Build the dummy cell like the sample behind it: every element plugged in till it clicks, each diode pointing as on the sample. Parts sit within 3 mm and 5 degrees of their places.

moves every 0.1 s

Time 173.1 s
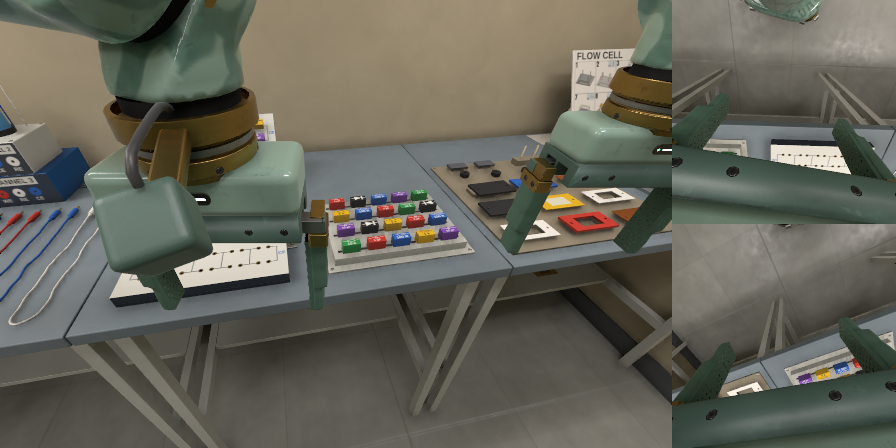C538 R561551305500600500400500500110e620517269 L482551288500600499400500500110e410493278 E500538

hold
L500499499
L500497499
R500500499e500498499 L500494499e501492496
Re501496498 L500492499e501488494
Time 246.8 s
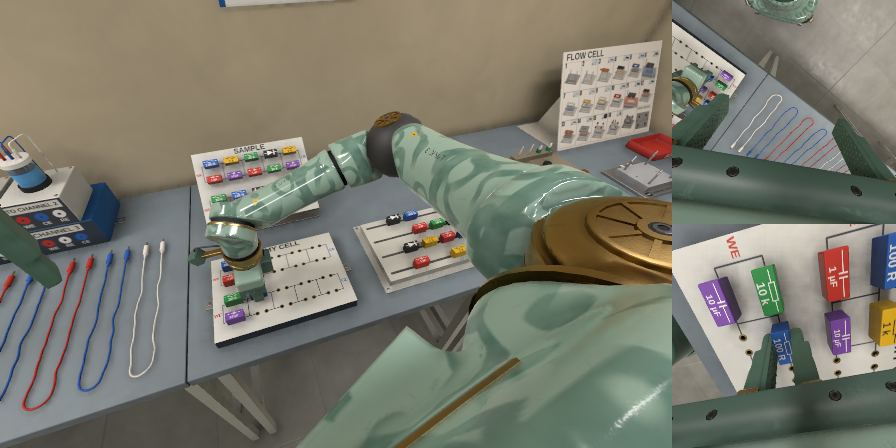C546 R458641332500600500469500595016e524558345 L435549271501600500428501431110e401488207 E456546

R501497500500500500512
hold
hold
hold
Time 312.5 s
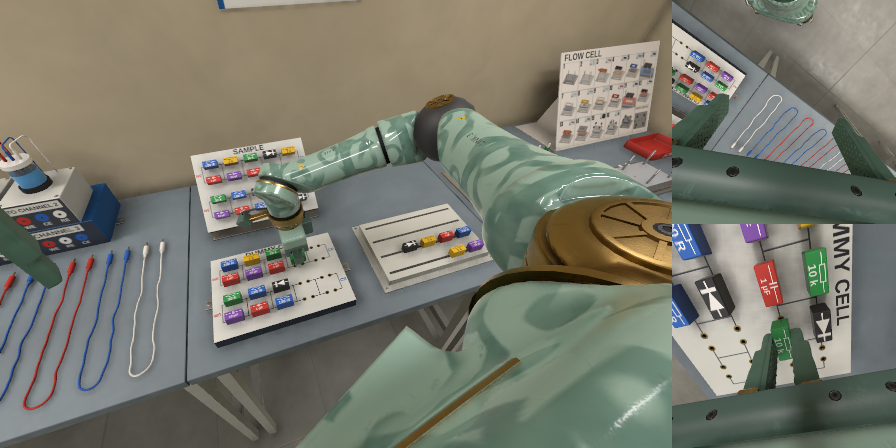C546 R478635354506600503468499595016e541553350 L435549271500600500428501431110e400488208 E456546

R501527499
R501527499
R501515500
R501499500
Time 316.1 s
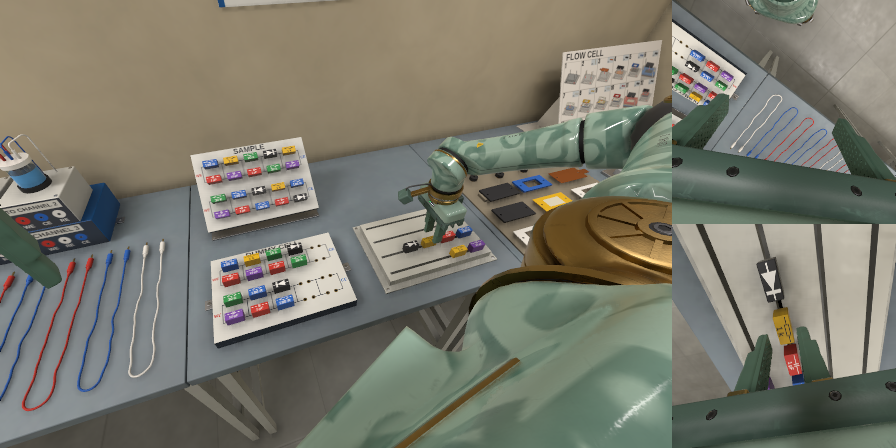C546 R560634369507600502469500595028e601542325 L435549271501600500428500431110e401488207 E456546

hold
hold
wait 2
R499499499
hold
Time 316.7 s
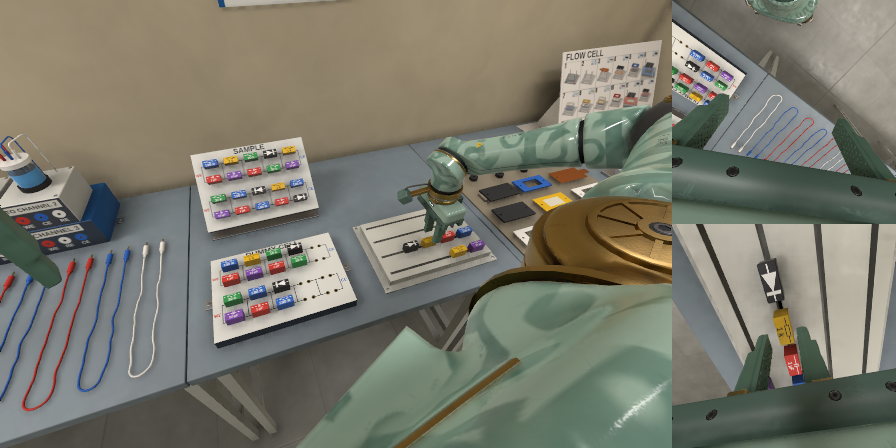C546 R559634369507600502469500595028e601542325 L435549271501600500428500431110e401488207 E456546

hold
R500500500
hold
R500501500
R500508500
R500515500
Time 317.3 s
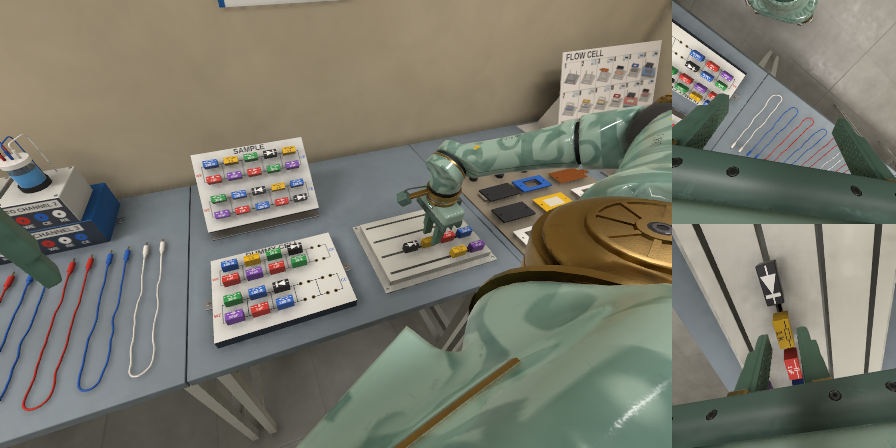C546 R559636370507600502468500595028e600542326 L435549271501600500428500431110e401488207 E456546

R501516500
R501513500
R500507500
R500503499
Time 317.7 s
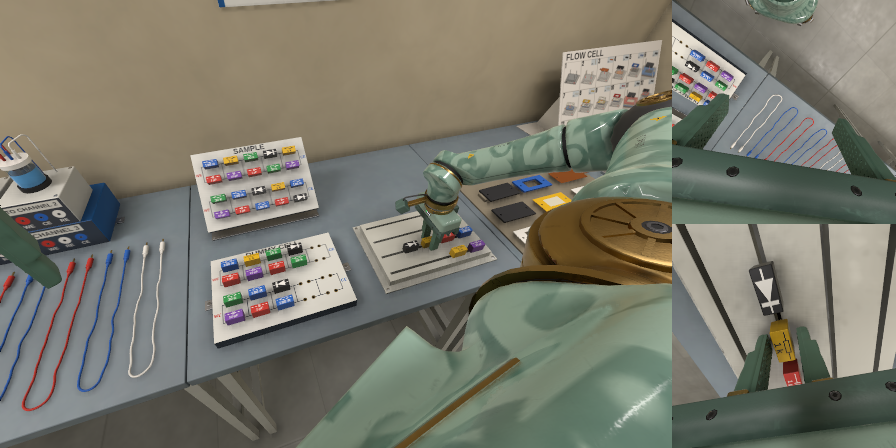C546 R559641370507600502469500595028e598543328 L435548271501600500428500431110e401488207 E456546

R500501499
hold
R500500500500500500472
hold
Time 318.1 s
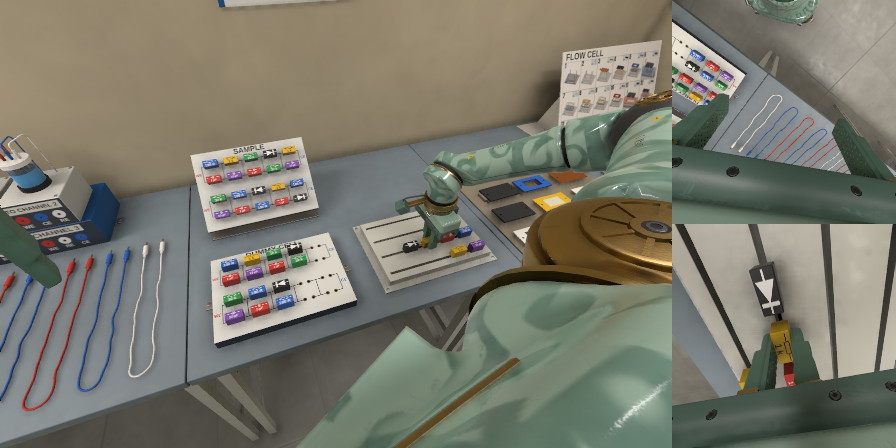C546 R559642370507600502469500595016e598543328 L435549271501600500428500431110e401488207 E456546

hold
hold
R500498500
R500491500
R500482500
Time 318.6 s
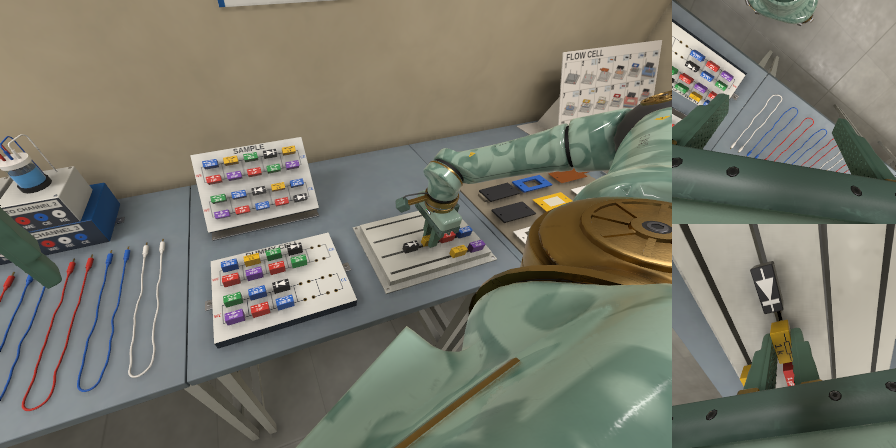C546 R559639370507600502469500595016e598543327 L435549271501600500428500431110e401488207 E456546

R500475499
R499473499
R493480498
R484491494
